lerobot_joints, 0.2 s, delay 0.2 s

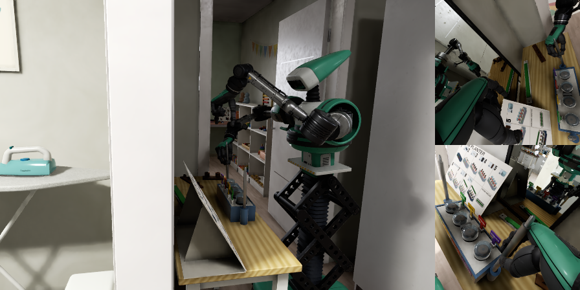R joints 64 85 -74 131 80 -38 26, 394 -173 178, -11 31 -94, 90 44 5, 5, tips 15 37 124, 24 57 125, 6 57 125, -10 42 56, -22 42 51. L joints 91 46 -54 92 98 -88 -13, 505 147 424, 0 0 -100, -50 87 0, 48, tips 15 -4 124, 15 -90 125, 6 -44 74, -10 -41 66, -22 -40 60. Torso joints 290. Base. Camera 826 1310 549, -24 -95 -18, -97 24 3
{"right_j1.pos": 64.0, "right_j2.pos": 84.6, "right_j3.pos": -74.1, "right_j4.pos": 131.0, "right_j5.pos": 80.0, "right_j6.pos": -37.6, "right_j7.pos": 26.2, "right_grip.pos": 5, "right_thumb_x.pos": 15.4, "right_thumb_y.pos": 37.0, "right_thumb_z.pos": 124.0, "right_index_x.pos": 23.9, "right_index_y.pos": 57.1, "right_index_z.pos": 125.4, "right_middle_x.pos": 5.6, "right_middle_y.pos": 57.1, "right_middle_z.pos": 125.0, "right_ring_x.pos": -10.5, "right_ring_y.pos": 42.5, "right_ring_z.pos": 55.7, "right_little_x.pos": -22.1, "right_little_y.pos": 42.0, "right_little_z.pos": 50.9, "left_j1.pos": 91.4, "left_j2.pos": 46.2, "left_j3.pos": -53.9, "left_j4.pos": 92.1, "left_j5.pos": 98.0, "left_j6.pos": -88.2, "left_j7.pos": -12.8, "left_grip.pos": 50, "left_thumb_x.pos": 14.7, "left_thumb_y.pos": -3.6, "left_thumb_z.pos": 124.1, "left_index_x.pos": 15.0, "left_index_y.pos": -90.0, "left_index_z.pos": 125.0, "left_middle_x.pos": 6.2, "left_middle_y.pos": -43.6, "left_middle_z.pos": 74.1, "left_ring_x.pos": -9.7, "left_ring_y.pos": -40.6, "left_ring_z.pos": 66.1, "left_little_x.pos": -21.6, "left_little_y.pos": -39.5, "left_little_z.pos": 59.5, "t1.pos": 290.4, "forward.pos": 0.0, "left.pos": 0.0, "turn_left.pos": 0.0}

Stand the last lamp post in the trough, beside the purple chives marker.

{"right_j1.pos": 63.1, "right_j2.pos": 85.8, "right_j3.pos": -74.6, "right_j4.pos": 133.0, "right_j5.pos": 74.2, "right_j6.pos": -35.4, "right_j7.pos": 28.9, "right_grip.pos": 0, "right_thumb_x.pos": 16.4, "right_thumb_y.pos": 47.7, "right_thumb_z.pos": 120.2, "right_index_x.pos": 22.7, "right_index_y.pos": 51.3, "right_index_z.pos": 123.5, "right_middle_x.pos": 5.5, "right_middle_y.pos": 52.2, "right_middle_z.pos": 123.0, "right_ring_x.pos": -10.7, "right_ring_y.pos": 42.8, "right_ring_z.pos": 55.3, "right_little_x.pos": -21.7, "right_little_y.pos": 41.9, "right_little_z.pos": 50.9, "left_j1.pos": 91.4, "left_j2.pos": 46.2, "left_j3.pos": -53.9, "left_j4.pos": 92.0, "left_j5.pos": 98.0, "left_j6.pos": -88.2, "left_j7.pos": -12.8, "left_grip.pos": 50, "left_thumb_x.pos": 14.8, "left_thumb_y.pos": -3.9, "left_thumb_z.pos": 124.2, "left_index_x.pos": 15.0, "left_index_y.pos": -90.2, "left_index_z.pos": 125.0, "left_middle_x.pos": 6.2, "left_middle_y.pos": -43.6, "left_middle_z.pos": 74.2, "left_ring_x.pos": -9.7, "left_ring_y.pos": -40.6, "left_ring_z.pos": 65.8, "left_little_x.pos": -21.5, "left_little_y.pos": -39.5, "left_little_z.pos": 59.6, "t1.pos": 290.4, "forward.pos": 0.0, "left.pos": -0.1, "turn_left.pos": 0.0}
